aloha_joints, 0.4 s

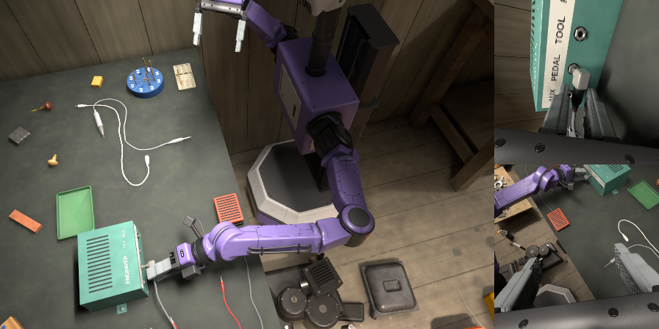R joints 135 3 123 56 66 122 -35, 386 86 371, 32 58 -75, 91 -41 7, 94. L joints 126 80 62 91 65 38 -77, 662 507 49, 92 4 -38, -38 -1 -92, 22. Torso joints 452. Base. Camera 515 812 981, -15 -51 -85, -96 26 1
[2.204, 1.397, 1.081, 1.590, 1.130, 0.658, -1.343, 0.24, 2.361, 0.060, 2.155, 0.971, 1.159, 2.130, -0.609, 1.00, 0.452, 0.000, 0.000, 0.000]

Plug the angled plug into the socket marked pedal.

[2.206, 1.401, 1.082, 1.595, 1.127, 0.662, -1.342, 0.29, 2.361, 0.060, 2.155, 0.970, 1.159, 2.130, -0.610, 1.00, 0.452, 0.000, 0.000, 0.000]
